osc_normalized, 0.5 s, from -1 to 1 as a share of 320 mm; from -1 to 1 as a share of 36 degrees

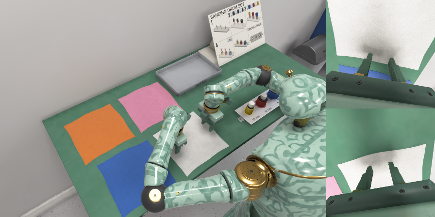R 461 113 41, -1 -1 -100, -100 0 1, 41. L 461 309 36, 0 -1 -100, -100 0 0, 42. Base. Camera 27 675 958, 53 -38 -76, -58 -82 0

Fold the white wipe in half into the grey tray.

[0.001, 0.002, -0.074, 0.004, -0.002, -0.007, 0.25, 0.001, 0.000, -0.066, 0.000, 0.000, 0.000, 0.24, 0.000, 0.000, 0.000]
